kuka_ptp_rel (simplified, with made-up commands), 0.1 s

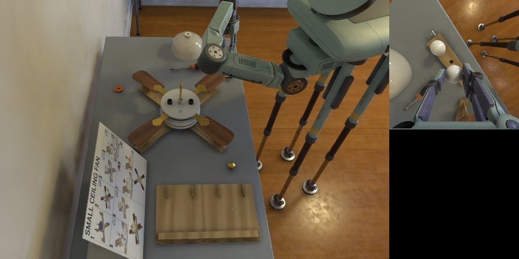R joints 15 105 78 116 66 96 14, 322 -385 895, -5 9 -99, -55 83 10, 36. Torso joints 587. Base. Camera 1072 823 2042, -27 -54 -79, -92 39 5

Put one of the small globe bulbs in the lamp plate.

PTP_REL {A1 -0.48, A2 0.14, A3 -0.20, A4 0.31, A5 -0.07, A6 -0.26, A7 -0.85}
GRIP(34.1)
